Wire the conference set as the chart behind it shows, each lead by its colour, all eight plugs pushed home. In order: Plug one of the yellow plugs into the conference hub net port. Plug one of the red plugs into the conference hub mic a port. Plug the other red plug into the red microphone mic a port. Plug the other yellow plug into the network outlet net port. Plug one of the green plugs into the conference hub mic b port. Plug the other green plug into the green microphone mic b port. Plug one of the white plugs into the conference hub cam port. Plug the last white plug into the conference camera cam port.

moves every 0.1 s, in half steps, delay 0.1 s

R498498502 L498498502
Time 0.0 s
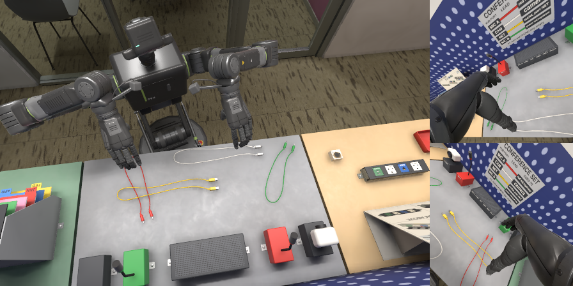C563 R440673330500600500542500409096t515488623i521606624m504606625r487607622l472604602e357656348 L520674348500600500457500590096t515512623i521394624m504394625r487393622l472396602e553662426

R499490504e506504491 L499490504e500506490
R497474507e514504481 L497474507e499510478
R497456507498500498500e520496477 L497454507498500498500e496504470
R497444505e523486481 L497442505e489494470
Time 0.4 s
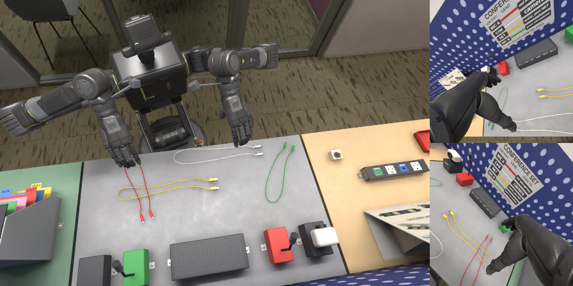C563 R440671331500600500542500409096t515488623i521606624m504606625r487607622l472604602e358657346 L520672349500600500457500590096t515512623i521394624m504394625r487393622l472396602e553663424

R499440504e524478487 L497438505e485488468
R500444502e523476491 L500446500e484488471
R502456498e517478494 L502458498e484490475
R501470496e515484493 L503470497e487498476
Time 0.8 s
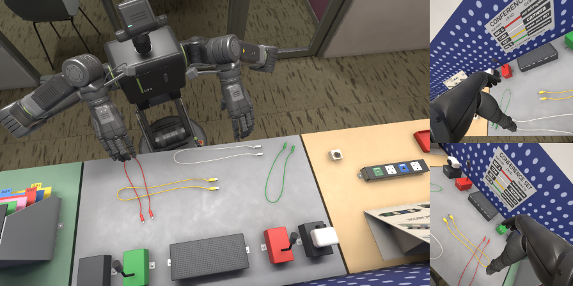C563 R440659331501600499542499409096t515488623i521606624m504606625r487607622l472604602e362653343 L519660349500600499457501590096t515512623i521394624m504394625r487393622l472396602e550660418

R502484498502500502500e509490492 L502484498502500502500e489508478
R502494500e507498492 L500496498e492512483
hold
hold
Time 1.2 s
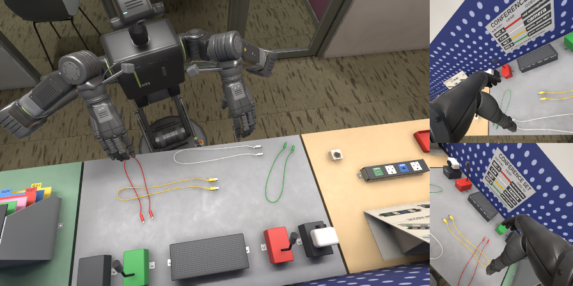C563 R440657330500600500542500409096t515488623i521606624m504606625r487607622l472604602e364650342 L520658348499600500457499590096t515512623i521394624m504394625r487393622l472396602e548661414

hold
hold
B501501502
B506506514
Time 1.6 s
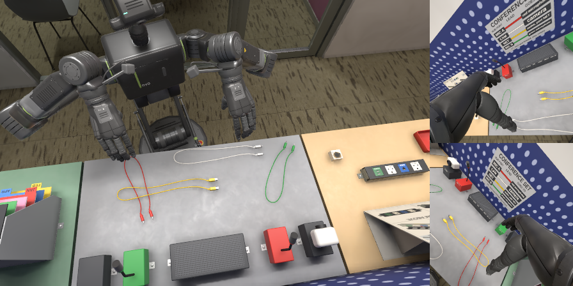C563 R440657330500600500542500409096t515488623i521606624m504606625r487607622l472604602e364651342 L520658348499600500457499590096t515512623i521394624m504394625r487393622l472396602e548662414

R500498502 B513514531
B520523548
B524528558
B524528559
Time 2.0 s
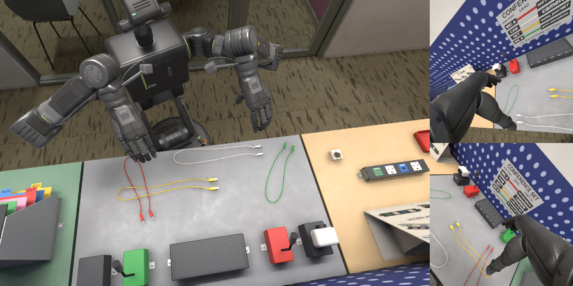C563 R454656329501600500549500413096t515488623i521606624m504606625r487607622l472604602e380651335 L532657353500600500450500587096t515512623i521394624m504394625r487393622l472396602e557662422

B520524551
B514516536
B506507516
hold
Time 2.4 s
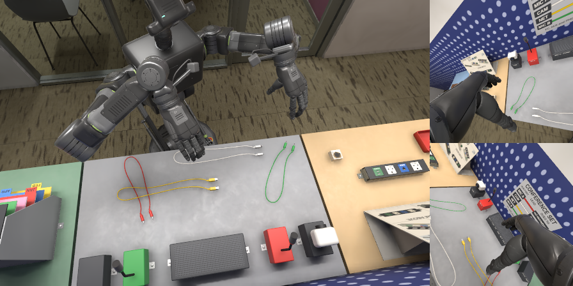C563 R489657332499600500562501422096t515488623i521606624m504606625r487607622l472604602e409651325 L562658367499600500438499578096t515512623i521394624m504394625r487393622l472396602e572661437

hold
hold
hold
hold
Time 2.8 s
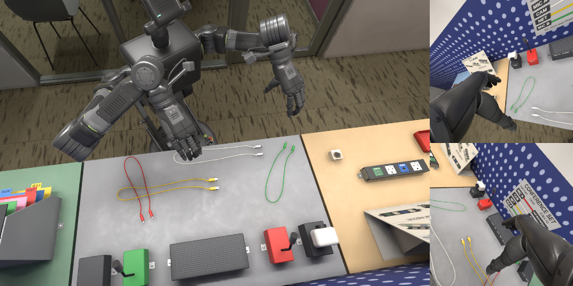C563 R486656331500600500562500422096t515488623i521606624m504606625r487607622l472604602e410651325 L559657367500600500438500578096t515512623i521394624m504394625r487393622l472396602e572661438

hold
hold
hold
hold
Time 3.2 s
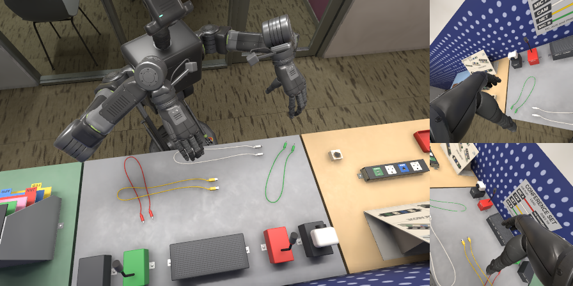C563 R487657331500600500562500422096t515488623i521606624m504606625r487607622l472604602e410651325 L560658367499600500438499578096t515512623i521394624m504394625r487393622l472396602e572661438

hold
Rt500506501i500499500m500492500r500494500l500495503
Rt499517502i501497501m500482501r500485502l499488506
Rt499530502i500496501m500482500r498482503l496484507
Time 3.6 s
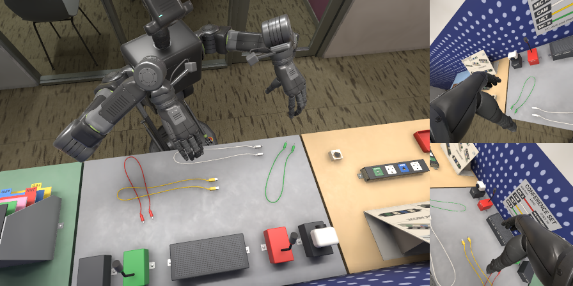C563 R487657331500600500562500422096t515492624i521605624m504602625r488603622l472602604e410651325 L560658367499600500438500578096t515512623i521394624m504394625r487393622l472396602e572661438

Rt499540500i500494501m500488499r496482501l496484506
Rt501535498i500495501m500495499r498482500l498483504
Rt503530496i500494501m500498500r500482498l499483503
Ri500494500r502483497l502484501
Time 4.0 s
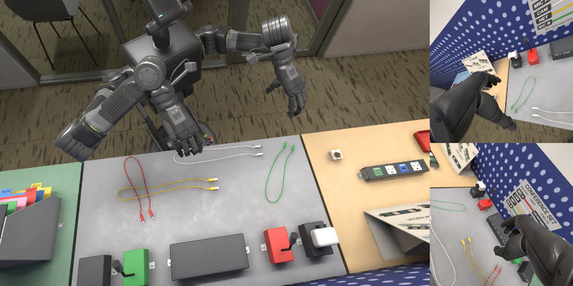C563 R487657331500600500562500422044t514534624i521598626m504586625r485579624l468580612e410651325 L560658367499600500438500578096t515512623i521394624m504394625r487393622l472396602e572661438

Ri500495500r502483496l504485500
Ri500495500r502484495l505485499
Ri500494500r502484493l506486497
Rr502485492l506486496
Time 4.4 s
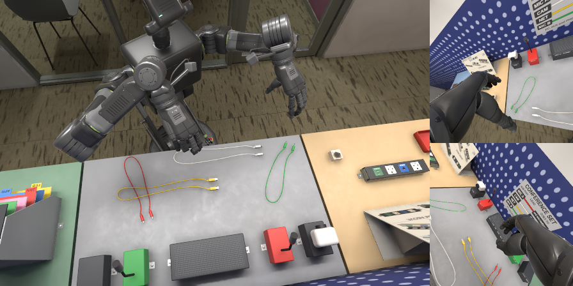C563 R487657331500600500562500422027t517547622i521591626m504586625r487557618l472560612e410651325 L560658367499600500438500578096t515512623i521394624m504394625r487393622l472396602e572661438

Ri500496499r502486491l506486495
Rr502487490l505487494
Rr502488490l505488494
Rr502489489l503492495
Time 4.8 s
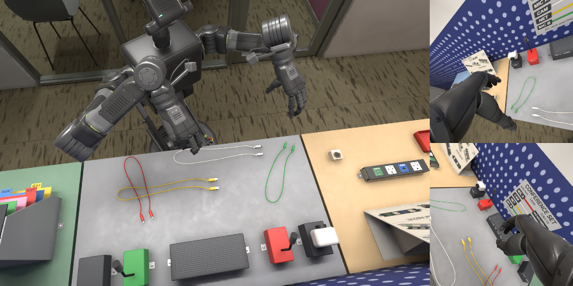C563 R487657331500600500562500422024t517547622i521586625m504586625r490539606l479543605e410651325 L560658367499600500438500578096t515512623i521394624m504394625r487393622l472396602e572661438

R497496505r501490488l503495495
Rr501491488l502498497
Rr501494490l502499497
Rr500497492l503498496
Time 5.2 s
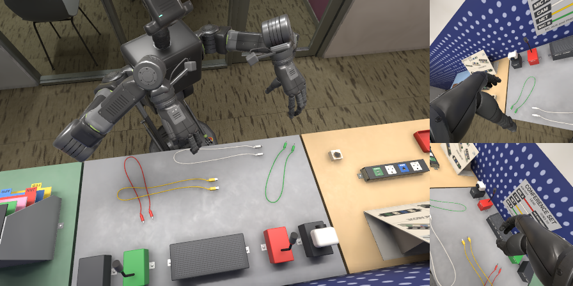C563 R486656332500600500562500422024t517547622i521586625m504586625r491527592l480535599e410651325 L560658367499600500438500578096t515512623i521394624m504394625r487393622l472396602e572661438

Rr500499494
Rr500500494l503499496
Rr500501495l503499496
Rr500501495l503499496 L500498500498502498500
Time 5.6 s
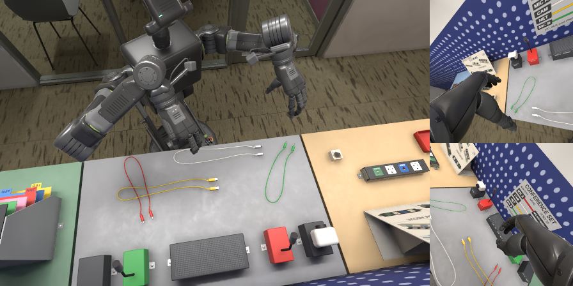C563 R486656332500600500562500422024t517547622i521586625m504586625r492526584l481532594e410651325 L560658367499600500438500578096t515512623i521394624m504394625r487393622l472396602e572661438

Rr500501495l503499496 L501500494495504497500
Rr500501495l502499496 L501500487492506493500
Rr500501495l502499496 L502502481490508490500
Rr500502495l502499495 L503502475485510487500
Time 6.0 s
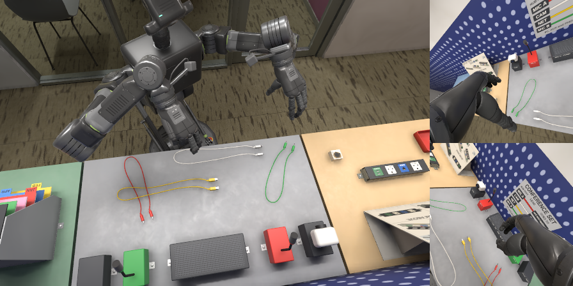C563 R486656332500600500562500422024t517547622i521586625m504586625r492527578l482530589e410651325 L560658365502600497440504580096t515512623i521394624m504394625r487393622l472396602e573662438

Rr500502495l502499495 L504502471483514485500
Rr499502496l502500495 L503500467479518480500e506528499
Rr499502496l502500495 L502498463475520477500e509534502
Rr499503496l502500495 L497496458471522471500e509538502
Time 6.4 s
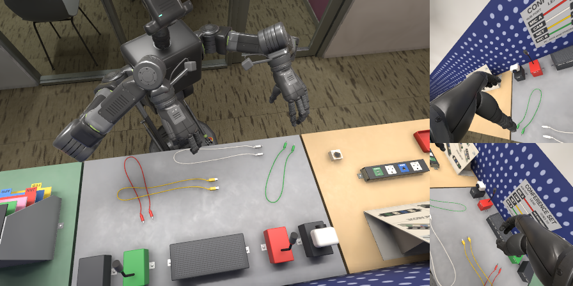C563 R486656332500600500562500422024t517547622i521586625m504586625r491530572l482529583e410650325 L562658358513598484450520584096t515512623i521394624m504394625r487393622l472396602e574666438

Rr500503496l502500495 L495492458471524467500e509540504
Rl502500495 L491482459467528462500e507538505
Rl502500495 L486480462465530458500e511546512
Rl501501495 L481474467462530455500e508546510
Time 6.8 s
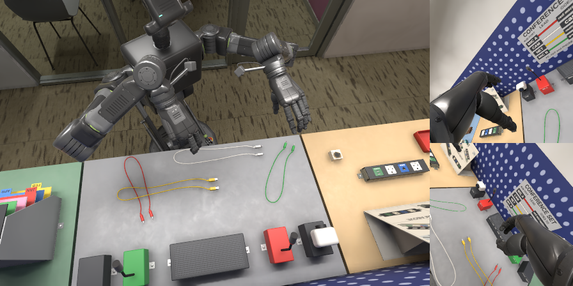C563 R486656332500600500562500422024t517547622i521586625m504586625r491533567l482529577e410650325 L561656348530587461473547584096t515512623i521394624m504394625r487393622l472396602e575673439

Rl501501495 L476466472461530451500e509546514
Rl501501496 L475456481460528445500e507544515
Rl501501495 L479446488457524442500e508544519
L485436495456520436500
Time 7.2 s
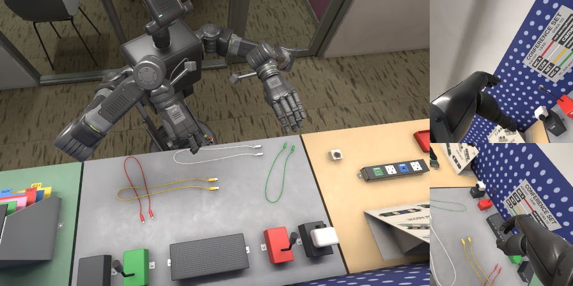C563 R486656332500600500562500422024t517547622i521586625m504586625r491533567l482530572e410651325 L558648342545560434509571570096t515512623i521394624m504394625r487393622l472396602e577681441

Rl501501496 L492428502455516432500
Rl501502496 L498426509456510428500
Rl501502496 L497428515457506423500
Rl500502496 L492434520458502419500
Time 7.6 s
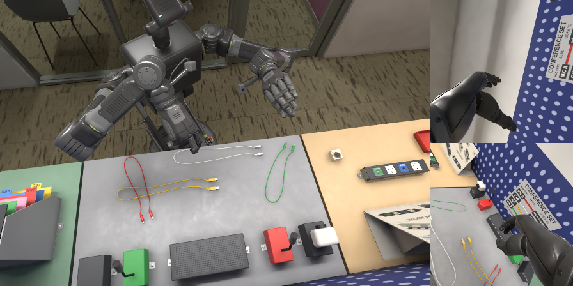C563 R486656332500600500562500422024t517547622i521586625m504586625r491533567l482531567e410651325 L556635341555519419545575548096t515512623i521394624m504394625r487393622l472396602e578687445

Rl500502496 L483446524461500414500
Rl500502496 L471464529464498409500
Rl500502497 L461482529469498404500
L455504528473498403500
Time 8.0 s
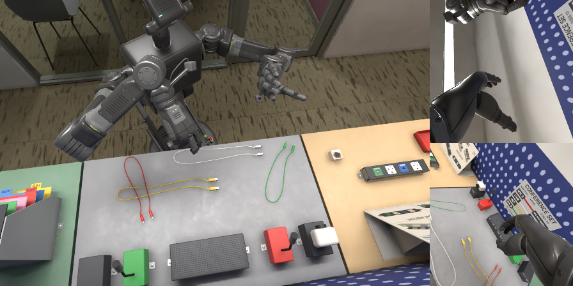C563 R486656332500600500562500422024t517547622i521586625m504586625r491533567l480533562e410651325 L552622346547461421586542531096t515512623i521394624m504394625r487393622l472396602e579691450

L446526524479500400500
L435552520482502395500
Rl501500500 L421576515485504389500e501504516
L408602507487508382500e501502506
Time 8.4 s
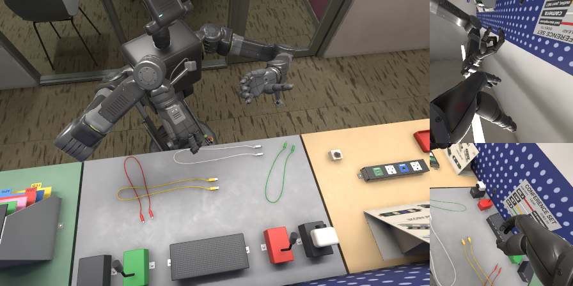C563 R486656332500600500562500422024t517547622i521586625m504586625r491533567l480534561e410651325 L539627351507429429594481529096t515512623i521394624m504394625r487393622l472396602e580692456

L398626503490512375500e501490496
L400644503493516373500e502478489
L415654506496518374500e498474482
L440656509497520380500e498472482
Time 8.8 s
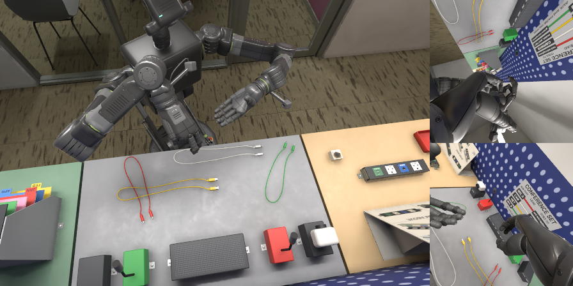C563 R486656332500600500562500422024t517547622i521586625m504586625r491533567l481534561e410651325 L518654352445445436551418526096t515512623i521394624m504394625r487393622l472396602e581691456

L470656511500522384500e498470482
L501648512503520387500e498470482
L526636515506520392500e499472484
L545620517509518398500e496474480
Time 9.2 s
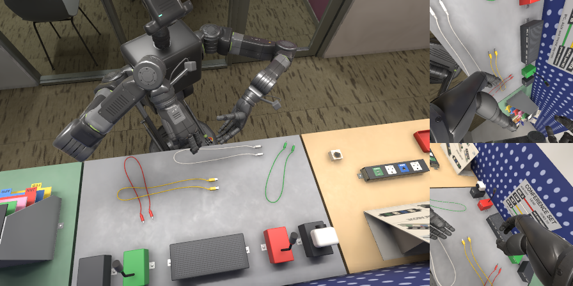C563 R486656332500600500562500422024t517547622i521586625m504586625r491533567l481534561e410651325 L512683354416495446490403524096t515512623i521394624m504394625r487393622l472396602e580687453

L559602518512516403500e496472482
L569582518511512410500e497476486
L576564519513510417500e498478488
L577546518512508424500e498480490
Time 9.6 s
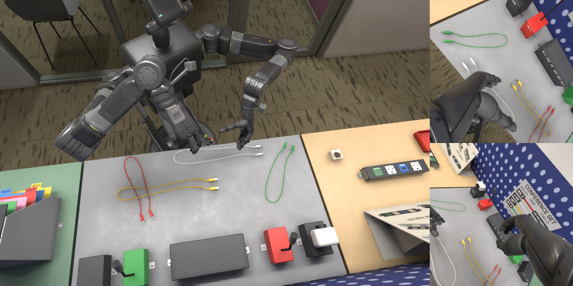C563 R486656332500600500562500422024t517547622i521586625m504586625r491533567l481534561e410651325 L526708358430558458430432523096t515512623i521394624m504394625r487393622l472396602e580682450

L576530519514506432500e495478487
L571518518513504438500e498482492
L565508517511502445500e496484491
L557502517510502451500e496488491
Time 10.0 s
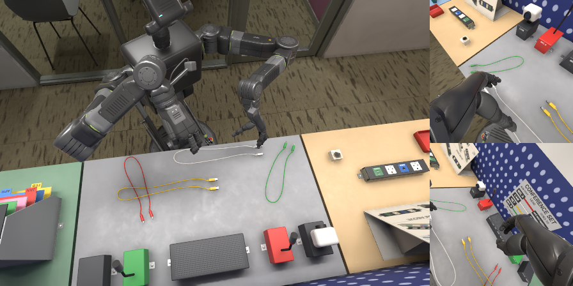C563 R486656332500600500562500422024t517547622i521586625m504586625r491533567l481534561e410651325 L540715361458584466410464522096t515512623i521394624m504394625r487393622l472396602e579678449

L548496514510500459500e496488491
L542494514509500465500e496490493
L533492511506498472500
L522492510504498481500
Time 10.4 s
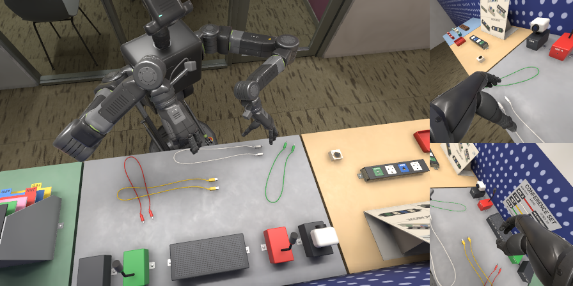C563 R486656332500600500562500422024t517547622i521586625m504586625r491533567l481534561e410651325 L553715364487595473403492521096t515512623i521394624m504394625r487393622l472396602e579676447

L513494505501498487500
L507496505501500494500
hold
hold
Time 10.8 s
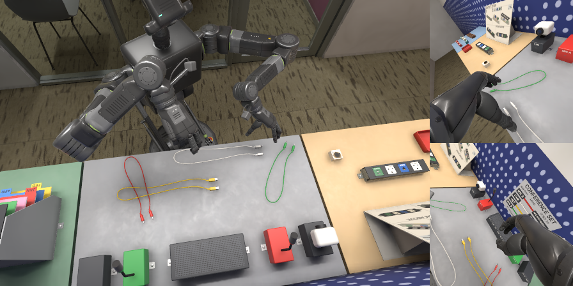C563 R486656332500600500562500422024t517547622i521586625m504586625r491533567l481534561e410651325 L556715365494597475402500520096t515512623i521394624m504394625r487393622l472396602e579674447

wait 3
L498496502
hold
L498496502
hold
hold
R505522503498506498500e488496502
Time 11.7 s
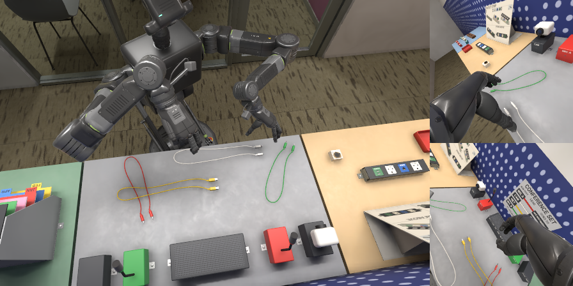C563 R486656332500600500562500422024t517547622i521586625m504586625r491533567l481534561e410651325 L556715365494597475402500520096t515512623i521394624m504394625r487393622l472396602e579674447

R509550504497512495500e474496503
R515582505496518491500e471504500
R518598506496520489500e484520493
R518608508494522489500
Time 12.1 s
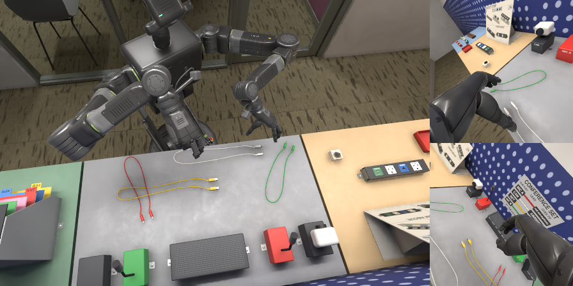C563 R489668332504600498555496417024t517547622i521586625m504586625r491533567l481534561e406650326 L556714365494597474402500520096t515512623i521394624m504394625r487393622l472396602e579674447

R520610508494522489500
R520608508494522489500
R520608508494522489500
R520608508494524489500
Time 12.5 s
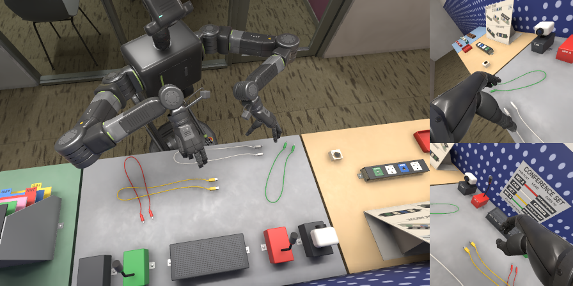C563 R493690333510599493541489410024t517547622i521586625m504586625r491533567l481534561e408657323 L556715365494597475402500520096t515512623i521394624m504394625r487393622l472396602e579674447

R520608508494524489500
R520608508496524491500
R520608506496522491500
R522608508494522489500e559542498
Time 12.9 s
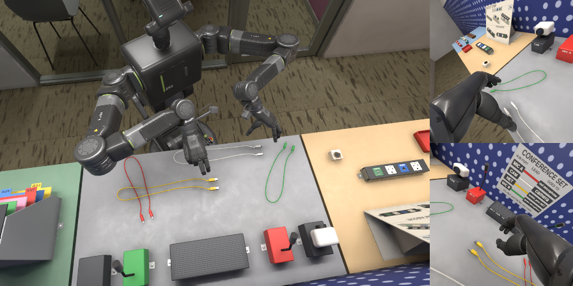C563 R498711334515598487525484405024t517547622i521586625m504586625r491533567l481534561e417666320 L556715365494597475402500520096t515512623i521394624m504394625r487393622l472396602e579674447

R520610508494522489500e565518507
R518610506494522489500e568510510
R513606505494518491500e566510513
R507594505e551524510
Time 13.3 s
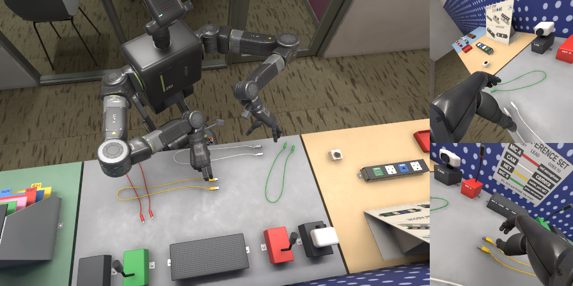C563 R502733335520596481510478403024t517547622i521586625m504586625r491533567l481534561e429672321 L556714365494597474402500520096t515512623i521394624m504394625r487393622l472396602e579674447

R502570502500504498500
R498540500
L496496501
hold
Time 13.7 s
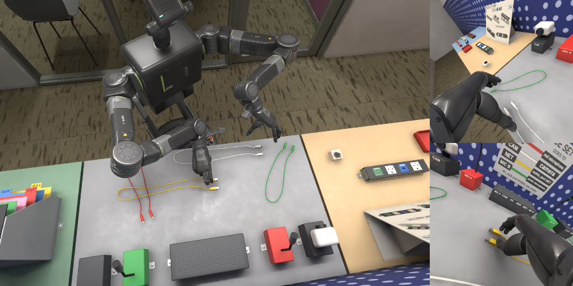C563 R503746335521596479507478403024t517547622i521586625m504586625r491533567l481534561e436677322 L556715365494597475402500520096t515512623i521394624m504394625r487393622l472396602e579674447

hold
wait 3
R498498498
hold
hold
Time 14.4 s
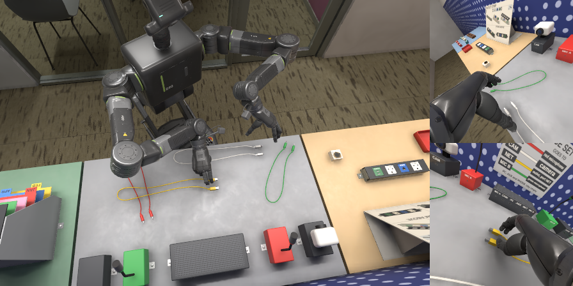C563 R503746335521596480507478403024t517547622i521586625m504586625r491533567l481534561e436677322 L556714365494597475402500520096t515512623i521394624m504394625r487393622l472396602e579674447

hold
R498516500500492500500
R496532499498484500500
R494542499
R496536501500494498500
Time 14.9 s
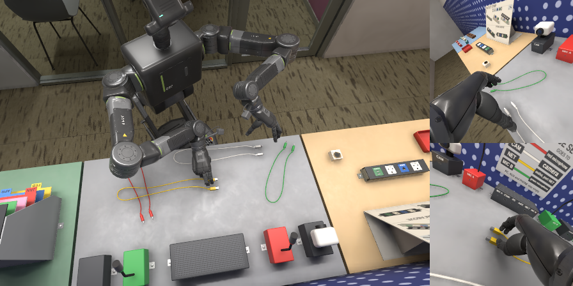C563 R503749334521596480511477403024t517547622i521586625m504586625r491533567l481534561e435678322 L556715366494597474402500520096t515512623i521394624m504394625r487393622l472396602e579674447

R498528500
R498522502
hold
R498504502
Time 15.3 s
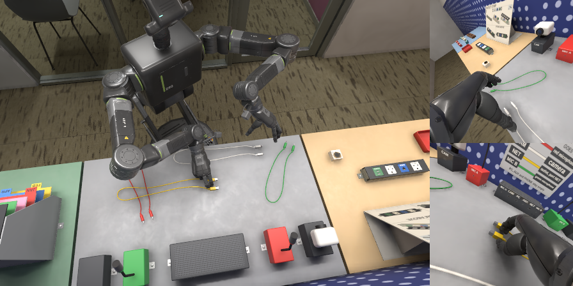C563 R502755334522595481514477404024t517547622i521586625m504586625r491533567l481534561e435682321 L556715365494597475402500520096t515512623i521394624m504394625r487393622l472396602e579674447

Rt499497501
Rt499497500
hold
R498500500t500498499
R498496500t500499499
R498494500t501501499
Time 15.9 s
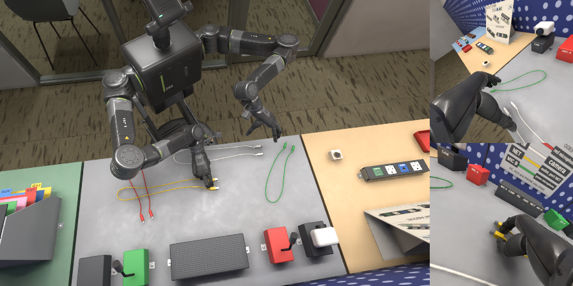C563 R502756334522595481514477404023t517548620i521586625m504586625r491533567l481534561e435682322 L556715365494597475402500520096t515512623i521394624m504394625r487393622l472396602e579674447

Rt500502500
Rt500500502
hold
hold
Rt501503499i500493500m500492500
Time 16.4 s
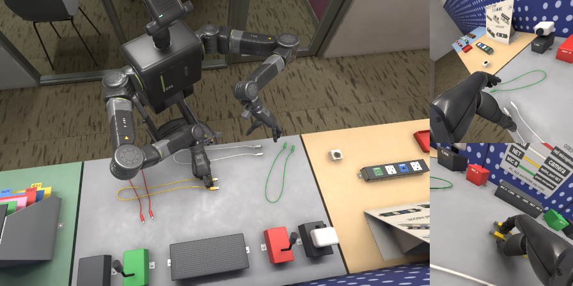C563 R502755334522595481514477404023t517548621i521586625m504586625r491533567l481534561e435682321 L556714366494597475402500520096t515512623i521394624m504394625r487393622l472396602e579674447

Ri500489501m499490502
Ri502491502m499486499
Ri501492502m500486498
Ri501489500m501485496
